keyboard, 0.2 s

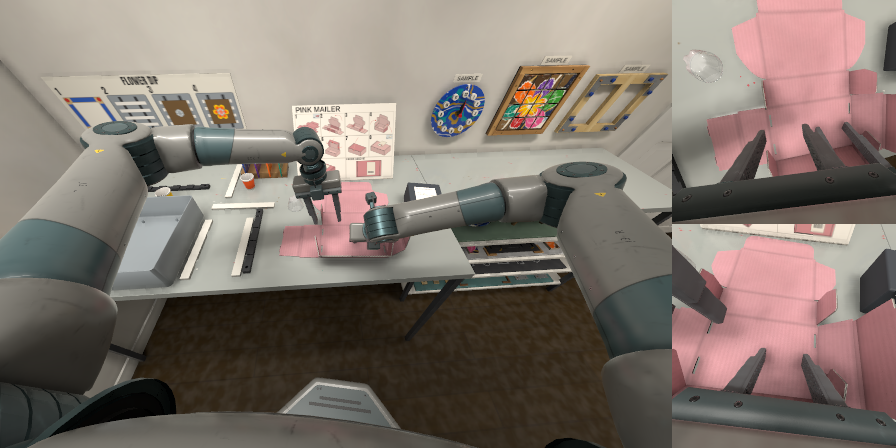R 102 595 462, 1 86 51, 100 0 -1, 66. L -29 530 500, 16 99 2, 99 -16 2, 66. Base. Camera 1414, 0 74 67, 100 0 0

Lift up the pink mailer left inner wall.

L> a46 f7 s11 j1
